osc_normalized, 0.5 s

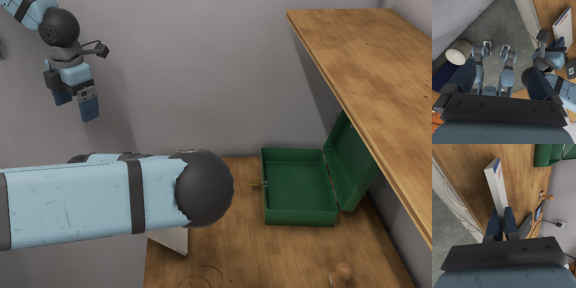R 528 -244 74, 53 -54 -65, 45 -46 76, 9. L 510 -38 271, 0 0 -100, 0 -100 0, 94. Camera 126 -787 719, 61 54 -57, 66 -75 1

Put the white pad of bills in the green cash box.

[0.536, -0.279, 0.256, 0.051, 0.049, -0.075, 1.00, 0.000, 0.000, 0.000, 0.000, 0.000, 0.000, -1.00]
